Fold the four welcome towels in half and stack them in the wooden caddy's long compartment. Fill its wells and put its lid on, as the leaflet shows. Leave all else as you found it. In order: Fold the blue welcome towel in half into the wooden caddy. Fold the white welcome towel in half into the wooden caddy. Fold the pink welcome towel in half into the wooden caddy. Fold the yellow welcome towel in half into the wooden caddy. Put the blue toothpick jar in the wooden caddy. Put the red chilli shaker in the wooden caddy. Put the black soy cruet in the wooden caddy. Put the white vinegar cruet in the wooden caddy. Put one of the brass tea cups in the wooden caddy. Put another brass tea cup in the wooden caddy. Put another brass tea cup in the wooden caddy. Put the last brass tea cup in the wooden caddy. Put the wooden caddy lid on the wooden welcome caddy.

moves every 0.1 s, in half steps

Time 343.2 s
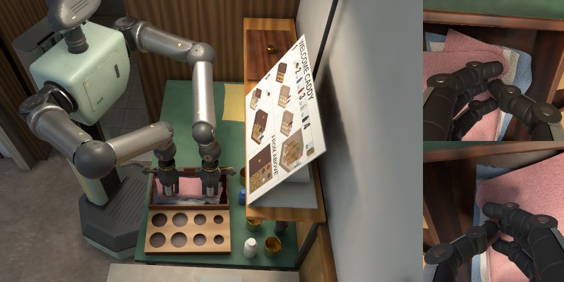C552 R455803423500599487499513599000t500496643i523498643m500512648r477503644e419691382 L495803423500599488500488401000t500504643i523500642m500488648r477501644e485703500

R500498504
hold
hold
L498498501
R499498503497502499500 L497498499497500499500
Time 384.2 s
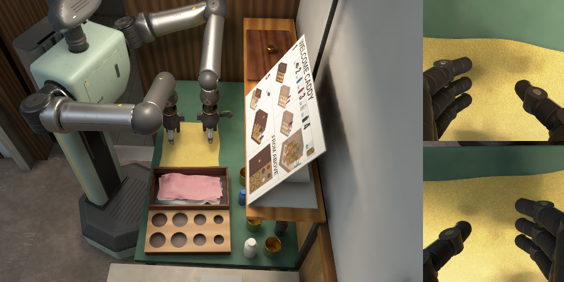C552 R452805493499600501496499600048t500466645i523532646m500532646r477531647e445703427 L493804497500600502504502400047t500533645i523469647m500468647r477468647e497694558

R494510496 L494510496
R493514494 L494514496
R493518494 L494518496
R494518496501502497500 L494520496
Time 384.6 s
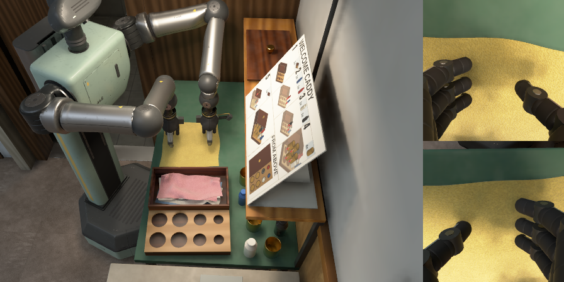C552 R451808492499600501496499600048t500466645i523532646m500532646r477531647e445705426 L493808496500600502504502400047t500533645i523469647m500468647r477468647e497696556

R497518497 L495518498
R497516499 L496516500
R497512499 L497512499
R497508499 L497508499
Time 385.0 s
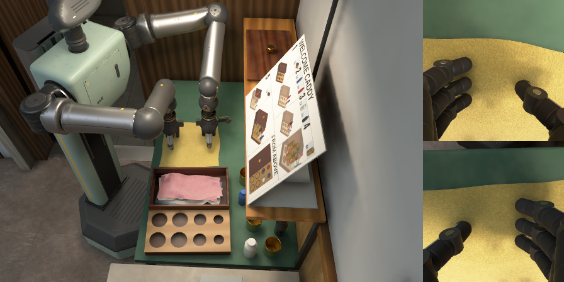C552 R451812492500600501497499600048t500466645i523532646m500532646r477531647e445707426 L492812496500600502504502400047t500533645i523469647m500468647r477468647e498698555

hold
hold
hold
R496500500 L498500501
R497502499 L498502501
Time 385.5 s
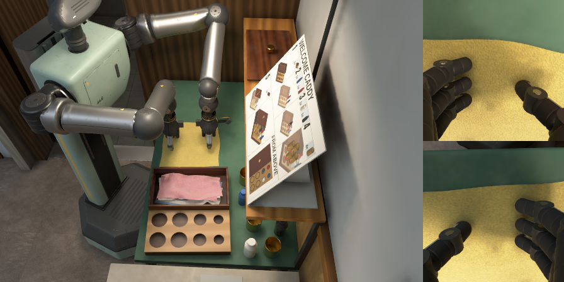C552 R450813492500600501497499600048t500466645i523532646m500532646r477531647e445708426 L492812496500600502504502400047t500533645i523469647m500468647r477468647e498699555

R497504499 L497502499
R498504501 L497502499
R498504501 L497504499
hold
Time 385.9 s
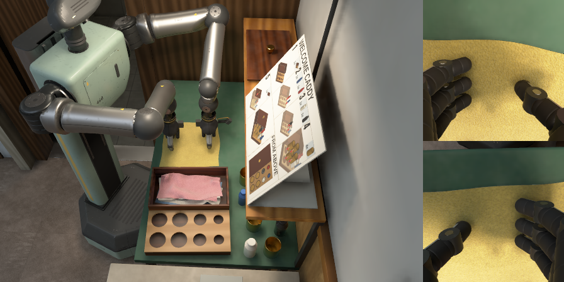C552 R451813492500600501497499600048t500466645i523531646m500532646r477531647e445708426 L492813496500600502504502400047t500533645i523468647m500468647r477468647e498699554

Rt500501500 L498504501501502502500t500501500
R497502499
Rr500501500
L497502499500500500500
Rt500501500 Lt500501501
hold
Lt500502501
Rt500502500i500501501
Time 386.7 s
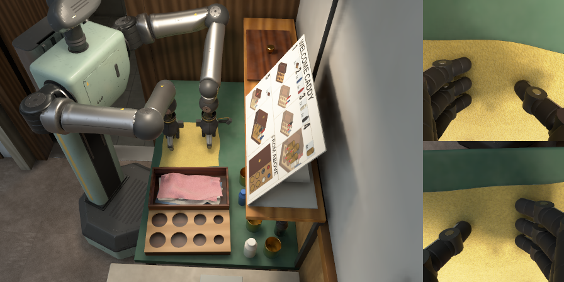C552 R451813492500600500497500600048t500466645i523532646m500532646r477532647e445708426 L492813496500600502504502400047t500533645i523468647m500468647r477468647e498699555

hold
Rt500504500i500497500m500497500r500496500 Lt500497500i500504500m500503500r500504500
R498504501500500500500t500507500i500493500m500493500r500493500 Lt500493500i500507500m500507500r500507500
Rt500510500i500490500m500490500r500489500 Lt500490500i500511500m500510500r500510500
Rt500501500i500488500m500488500r500488500 Lt500488500i500512500m500512500r500512500
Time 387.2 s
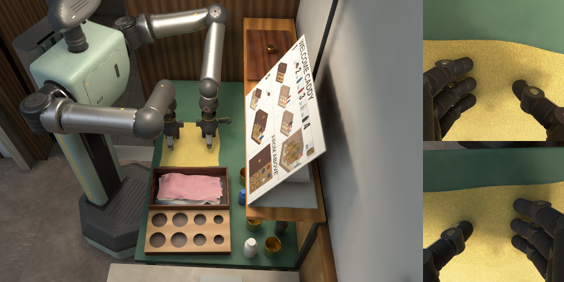C552 R451813492500600500497500600038t500469645i523529647m500525647r477525647e445708427 L492813495500600501504501400036t500529645i523471647m500475647r477475647e498699555

R497502499t500501500i500494500m500492501r500491500 Lt500499500i500501500m500508500r500508500
Rt500508498i500494498m500498499r500498499 Lt500492498i500505499m500503499r500503499
Rt500516496i500492497m500497498r500497498 Lt500486495i500510497m500505498r500506498
Rt500521494i500489497m500495497r500495497 Lt500481493i500513497m500507497r500507497
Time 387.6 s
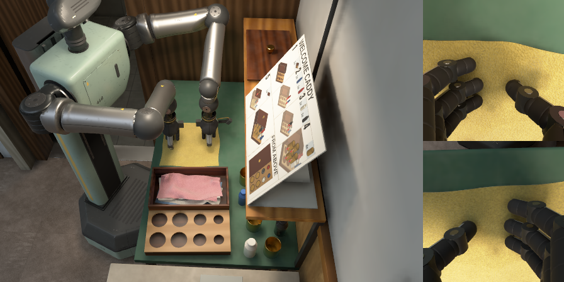C552 R450813492500600500497500600025t500476644i523522645m500519645r477519646e445708427 L492813496500600502504502400020t500519643i523474646m500482645r477482646e498699554

R498502501 Lt500485495m500506498
Rt500511497i500494499m500495499r500494499 L497500499t500490497i500510498m500505499r500505499
R497500499t500493504i500503502m500503502r500503502 Li500508499m500504500r500504500
R497498499t500494505i500501502m500501503r500501503 L497498499t500508505i500497502m500497502r500497502
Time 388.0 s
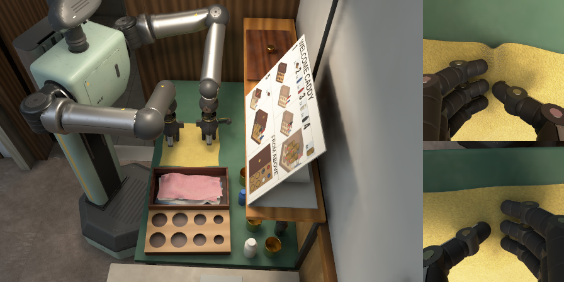C552 R451814492500600500497500600012t500486642i523517645m500515645r477515645e445709427 L492813496500600502503502400002t500507639i523485644m500488644r477489644e498700554

Rt500495504i500499502m500501502r500501502 Li500499502m500497502
Lt500507504i500497502r500497502
Rt500504499i500498500m500498500r500498500 Lt500497499i500501500m500502500r500502500
Rt500511496i500495498m500495498r500495498 Lt500489495i500504498m500506498r500507498
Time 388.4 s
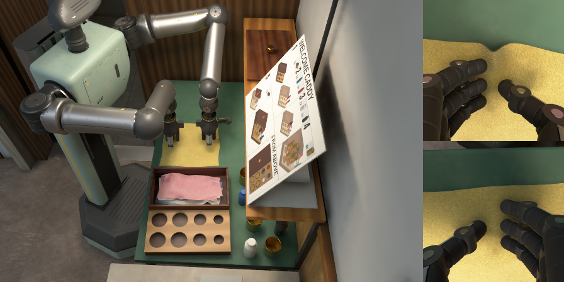C552 R451813492500600501497499600013t500484644i523516646m500515646r477514646e445708427 L492813496500600502503502400009t500513643i523485646m500486646r477486646e498699554

R497500499t500513495i500494498m500493498r500493498 L498498501t500489496i500504499
R497494497t500497502i500499501m500501501r500502501 L497492499t500506502i500500501m500498501r500497501
R497488499t500493503i500502502 L497486499t500510504i500498502m500495502
Lr500494502
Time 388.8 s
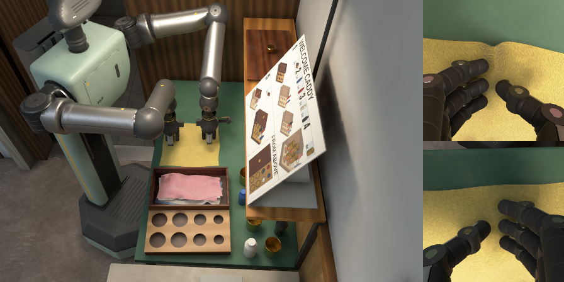C552 R451812492500600501497500600010t500486644i523514647m500514647r477514646e445708426 L492811496500600502503502400009t500513643i523485646m500486646r477486646e498699555

Ri500501500
Rm500501500r500501500
R497496499t500497501i500502500m500503500r500502500 L497496499t500504501i500497500m500496500r500497500
R497492499t500494500i500506500m500506500r500506500 L497490499t500507500i500493500m500493500r500493500
R497490499t500491500i500509500m500509500r500509500 L499486498t500510500i500490500m500490500r500490500
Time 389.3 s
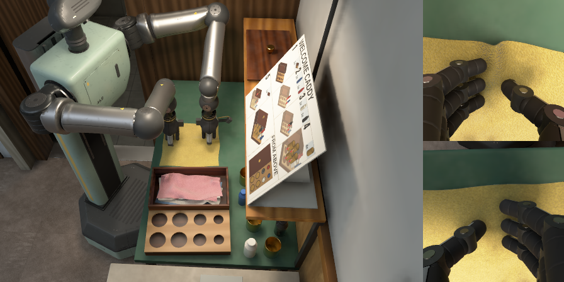C552 R451811492500600500497500600017t500482645i523517647m500517647r477517647e445707426 L492811496500600502503502400019t500519645i523483646m500482646r477483646e498698555

R498490501t500489500i500511500m500511500r500511500 L499486498t500512500i500489500m500489500r500488500
R498492501t500488500i500512500m500512500r500512500 L499490496t500513500i500488500m500488500r500488500
R498494501t500489500i500511500m500511500r500510500 L499494496i500491500m500491500r500491500
Rr500507500 L499496496i500494500r500494500
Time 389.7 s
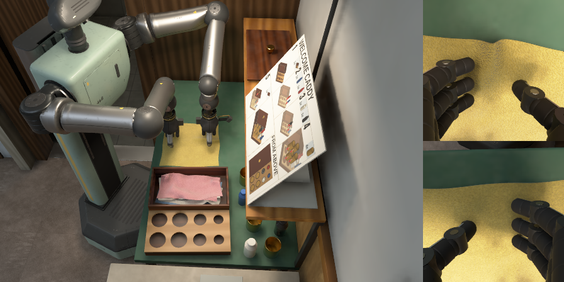C552 R451810492500600500497500600041t500470645i523529647m500529647r477529647e445706426 L492809495499600502503502400044t500531645i523470647m500470646r477470647e498697555

Ri500504500 L498498494
R497500499 L498502494t500502500
R497502499 L496506495
R498504501 L497506497
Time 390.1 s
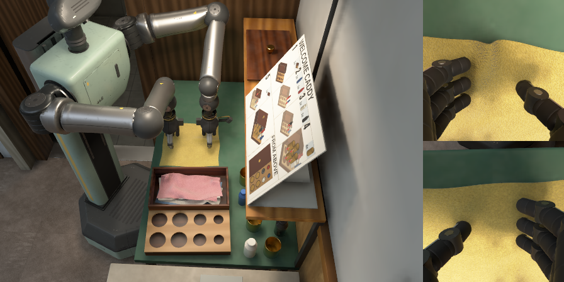C552 R451810492500600500497500600050t500466645i523533647m500533647r477533647e445706426 L493809494500600502503502400049t500534645i523467647m500467646r477467647e498698554

R498506501 L497506499
R497506499 L497508499
R496506500 L497508499
R497504499 L497506499
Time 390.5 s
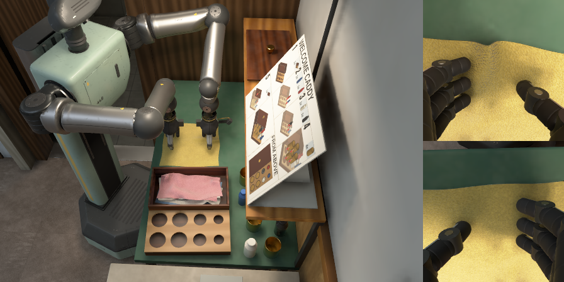C552 R451812492500600500497500600050t500466645i523533647m500533647r477533647e445707427 L493811494500600502503502400049t500535645i523467647m500467646r477467647e498699554

R498502501
hold
hold
hold
R497500499
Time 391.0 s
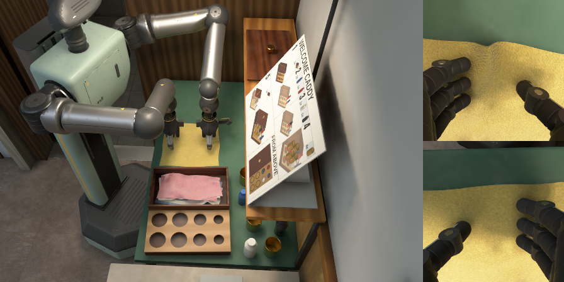C552 R451812493500600500497500600050t500466645i523533647m500533647r477533647e445708427 L493812494500600502503502400049t500535645i523467647m500467646r477467647e498699553

R497502499 L497502499
R497504499 L497504499
R497504499 L497504499
R497504499 L497504499
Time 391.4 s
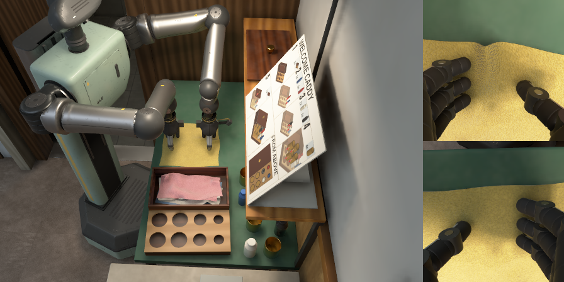C552 R451813493500600501497499600050t500466645i523533647m500533647r477533647e446708427 L493813494500600502503502400049t500535645i523467647m500467646r477467647e498700553

R497504499 L496504500
R497504499
L498504501
Rt500499500
hold
Lm500499500
Rr500501500
Ri500501500 Lt500501501
hold
Lm500499501
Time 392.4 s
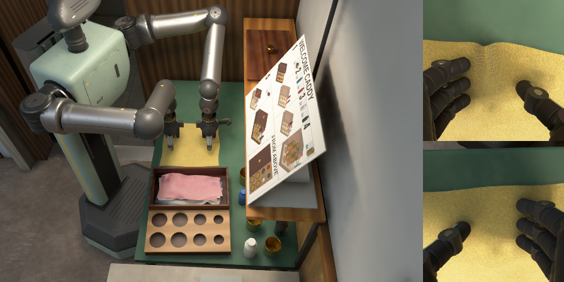C552 R451813493500600501497500600050t500465645i523533646m500533647r477533647e446709427 L493813494500600501503501400049t500534645i523467646m500467646r477467647e498700553

Rt500502500i500498500m500497500r500497500 Lt500498500i500502500m500502500r500503500
Rt500505500i500495500m500495500r500495500 Lt500495500i500505500m500505500r500505500
hold
Ri500495500m500495500r500495500 Lm500505500r500505500
R497506499t500500499i500495500m500494500r500495500 Lt500499500i500505500m500505500r500505500
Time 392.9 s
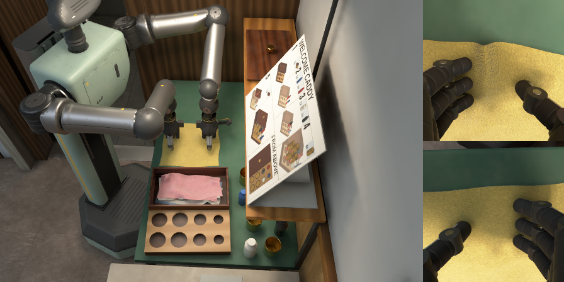C552 R451813493500600500497500600047t500466645i523529646m500531647r477529647e446709427 L493813494500600501503501400046t500533645i523469646m500470647r477471647e498700553

R497504499t500499500 Li500505500m500505500
Ri500496500 Li500505500m500505500
Rt500503500i500499500m500498500 Li500505500
Rt500514497i500494498m500493498r500494498 Lt500496500i500501500m500502500r500501500
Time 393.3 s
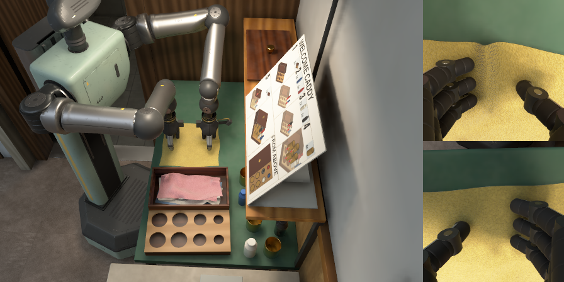C552 R451813493500600501497499600047t500465645i523526647m500529647r477526647e446709427 L493813494500600501503501400043t500535645i523471647m500473647r477475647e498700553

R498506494t500524494i500489497m500488497r500489497 Lt500485496i500507498m500506498r500506498
Rt500528491i500486496m500485496r500486496 Lt500475493i500512497m500511497r500512497
Rt500523492i500488497m500485497r500488497 Lt500472490i500515496m500514496r500514496
Rt500513496i500491498m500488498r500491498 Lt500479492i500515497m500511497r500511497
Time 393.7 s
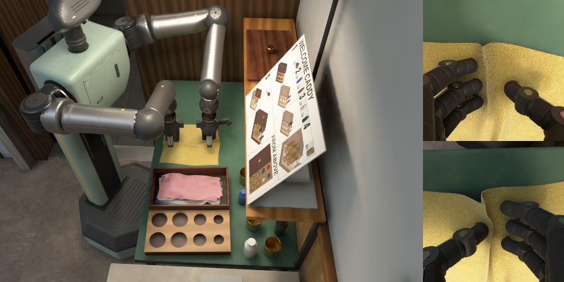C552 R451814493500600501497499600012t500489638i523514643m500519644r477513643e446709427 L493813494500600502504502400016t500516640i523477645m500483644r477484644e498700553

Rt500501502i500496501m500493500r500496501 Lt500490498m500507499r500507499
R497502497t500495505i500499502m500498501r500499502 L497500497t500516507i500493503m500489503r500488503
R497502499t500492505i500501502r500501502 L496500500i500488504r500486504
R497498499t500495503i500500501m500499501r500500501 L498498501m500488503
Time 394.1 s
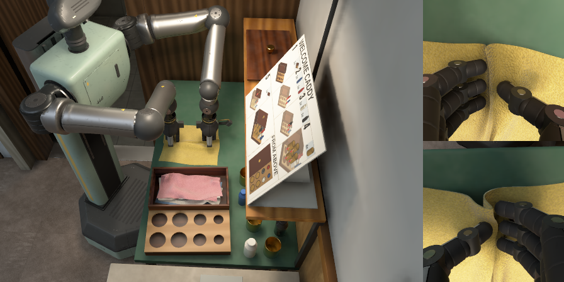C552 R451814493500600501497499600007t500489641i523511644m500514644r477509644e446709427 L493813494500600501503501400017t500517642i523482645m500482645r477483645e498700553

Rt500498501i500500501m500498501 Lt500510503i500489503m500491502r500491502
Ri500499501r500499501 Lt500508502i500490502m500493501r500494501
Rt500501500 Lt500507502i500491502m500494501r500494501
Rm500498500r500499500 Lt500508502i500491502m500495501
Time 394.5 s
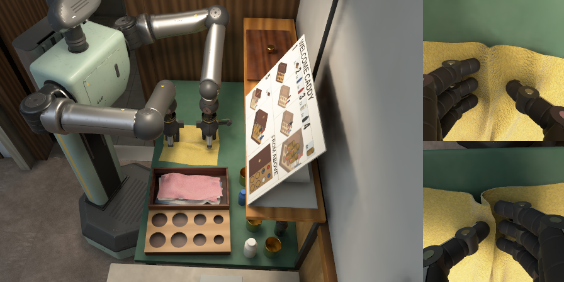C552 R451814493500600501497499600008t500487642i523510645m500513645r477509645e446709427 L493813494500600501503501400031t500523644i523476646m500475646r477475646e498700553

Rt500499501m500499500
Rt500498502i500501501m500500501r500501501 Lt500507502m500498501r500498501
Rt500497502 Lt500507502i500493502
Rt500497502 Lm500499501r500500501
Lt500507502m500500501
Lt500507501
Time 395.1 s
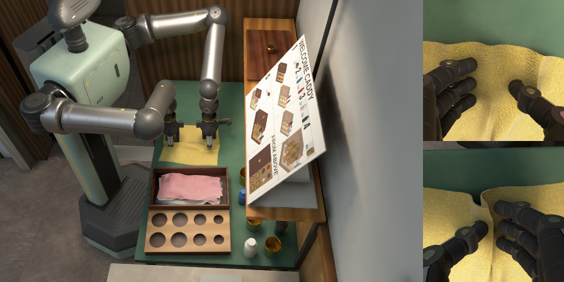C552 R451814493500600501497499600009t500485644i523510645m500512646r477509646e446709427 L493813494500600502503502400035t500526645i523474647m500474647r477474647e498700553

Ri500501501 Lt500499501i500501501m500503500r500503500
L496504501t500495500i500507500m500507499r500507499
Li500510499
L498504501t500493499i500507499m500506499r500507499
Lt500499499i500502499m500505500r500505500
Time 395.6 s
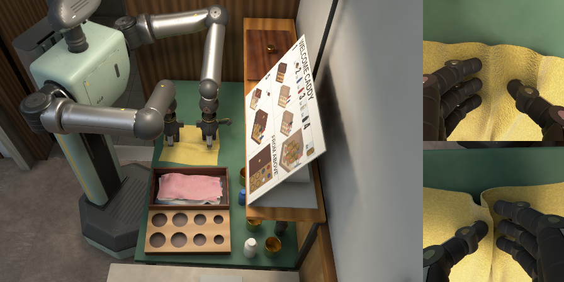C552 R451813493500600501497499600009t500485644i523510646m500512646r477509646e446709427 L493813494500600501503501400026t500524645i523480647m500480646r477481646e498700553

Lm500505500r500505500
Rt500497501 L497502503t500497499i500502500m500501500r500501500
Lt500490497i500506499m500502499r500503499
Lt500483495i500509498m500505498r500505498
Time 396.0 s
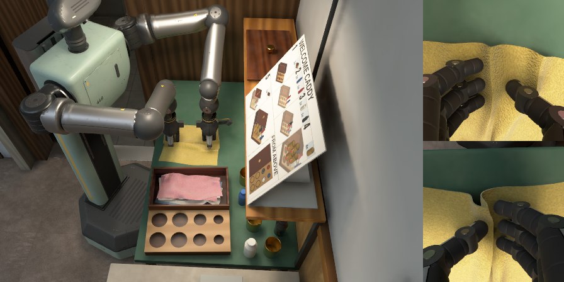C552 R451813493500600501497499600010t500485644i523509646m500512646r477509646e446709427 L493813494500600502503502400019t500520644i523481646m500484646r477484646e498700553

L498504501t500481493i500510497m500507497r500507497
Li500509497m500507497r500507497
Lt500490496i500508498m500506498r500506498
Lt500495499i500506499
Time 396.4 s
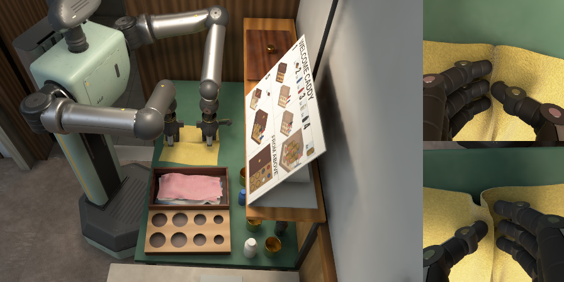C552 R451813493500600501497499600010t500485644i523509646m500512646r477509646e446709427 L493813494500600502503502400000t500506639i523490644m500489644r477492643e498700553

L497500499t500497500m500504500r500502500
L497502499t500498501i500502501r500501501
Lt500500501i500500501m500503500r500500501
Rt500498501 L497504499t500502502i500499501m500502500r500499501
Lt500503502m500501501r500499501
Lt500504502i500498501r500498501
Lt500505502m500500501
L497504499t500504502i500497502r500498501
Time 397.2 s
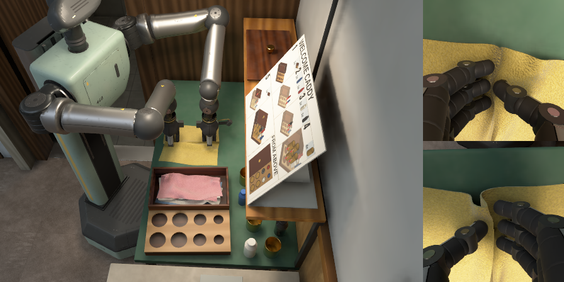C552 R451813493500600501497499600010t500485644i523509646m500512646r477509646e446709427 L493813494500600502503502400003t500509642i523492644m500489645r477492645e498700553

Lt500504502
L497502499r500498502
Lm500499501
Lr500498501
L496504501m500500501
Lt500503501
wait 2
Rt500499500 L497496499
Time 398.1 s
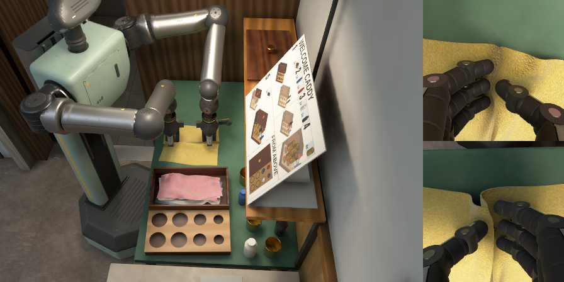C552 R451813493500600501497499600010t500485644i523509646m500512646r477509646e446709427 L493813494500600502503502400005t500511643i523491645m500489646r477491646e498700553

Rt500504498i500498499m500497499r500497499 L497490499
Rt500511496i500495498m500494498r500494498 L498490501t500502501
Rt500515494i500492497m500491497r500492497 Lt500503501i500496500m500497500r500496500
Lt500503501
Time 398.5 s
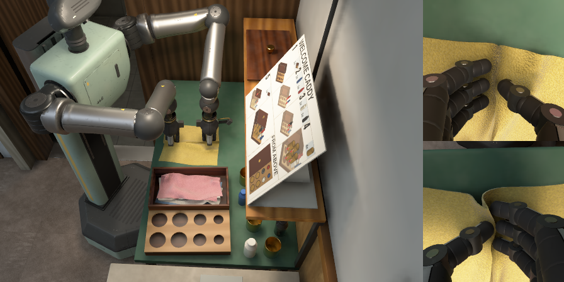C552 R451814493500600501497499600001t500492641i523505644m500510645r477504644e446709427 L493812494500600502503502400009t500514644i523488646m500488646r477488646e498699554

Ri500495499m500492498r500495499
Rt500509496r500496499
R497498499i500498500m500491498r500496499
Rt500509496i500498500
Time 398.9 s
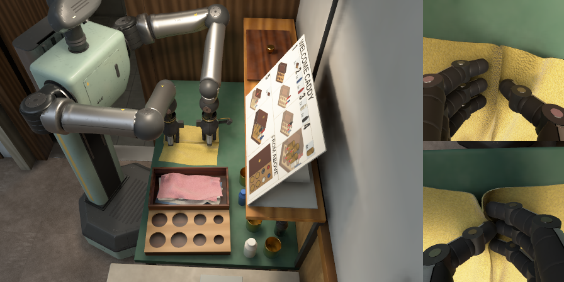C552 R451813492500600500497500600000t500495640i523501643m500509646r477500643e446709427 L493812494500600502503502400012t500516645i523486646m500486646r477486646e498699554

Ri500497499m500491497r500497499
Rt500507497r500497499
hold
Rm500490497
hold
Rt500507497i500498500m500490496 Lt500501500i500499500m500499500r500499500
Rm500490496r500498500 L497494499t500505500i500496500m500496500r500496500
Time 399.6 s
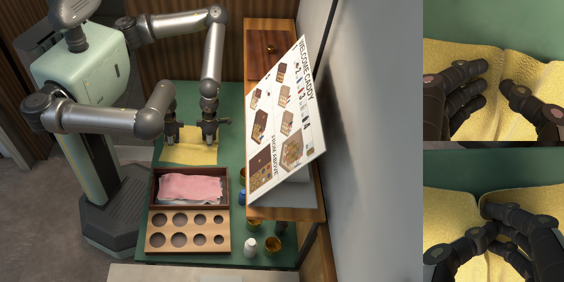C552 R451813493500600500497500600000t500497640i523499643m500509647r477498643e446709427 L493812494500600502503502400013t500516645i523485646m500485646r477485646e498699554

L497488499t500508500i500492500m500492500r500492500
Rt500507497m500489496 L497484497t500511500i500490500m500489500r500489500
Ri500498500 L497486497502502499500t500512500i500488500m500488500r500488500
Rr500498500 L496490495t500513500i500488500m500488500r500488500
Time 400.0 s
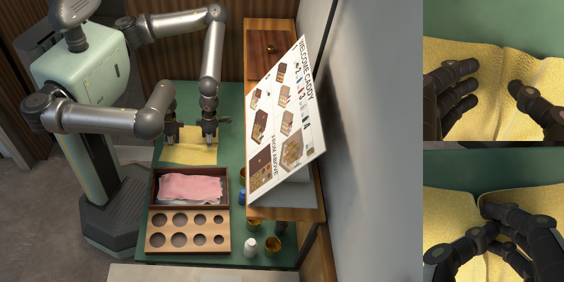C552 R451813492500600500497500600000t500497640i523498643m500509647r477497643e446709427 L492809494500600502502502400035t500527645i523474646m500474647r477474646e498698554

Rt500508496i500498499 L497492493t500511500i500490500m500490500r500490500
Ri500498499m500488495 L497496493
Rr500498499 L496498491
L496500489
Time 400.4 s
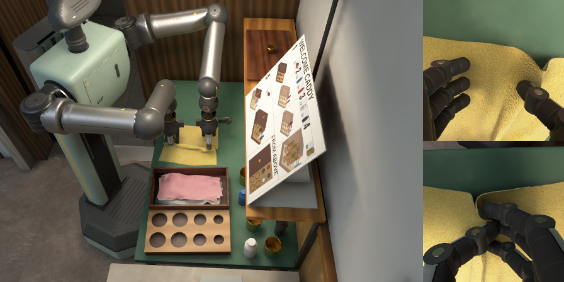C552 R451813492500600500497500600000t500497640i523497643m500509647r477496643e446709427 L492808492500600502502502400051t500535645i523467646m500466647r477466646e498697552

L496500489
L496502491
L498504494
L497506497
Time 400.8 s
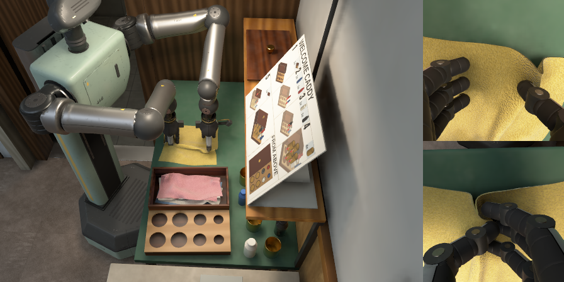C552 R451813492500600500497500600000t500497640i523497643m500509647r477495643e446709427 L492809490500600502502502400052t500536645i523466646m500466647r477466646e498698550

L497508499
L498510501
L498510501
hold
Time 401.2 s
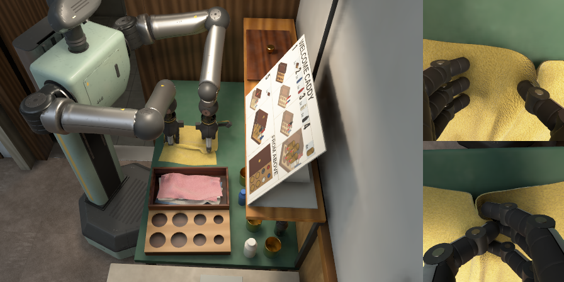C552 R451813492500600500497500600000t500497640i523497643m500509647r477495643e446709427 L492812490500600502502502400052t500536645i523466646m500466647r477466646e498699550

hold
L497500499
hold
L497502499
L498504501
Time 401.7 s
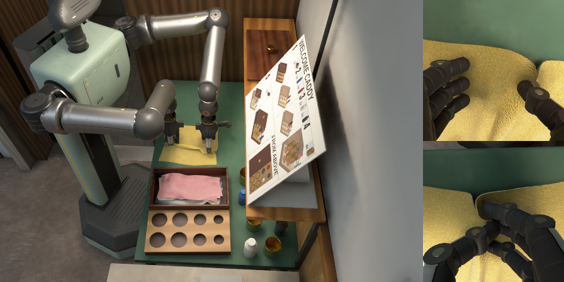C552 R451813492500600500497500600000t500497640i523497643m500509647r477495643e446709427 L492812490500600502502502400052t500536645i523466646m500466647r477466646e498700549

L498506501
hold
L498504501
hold
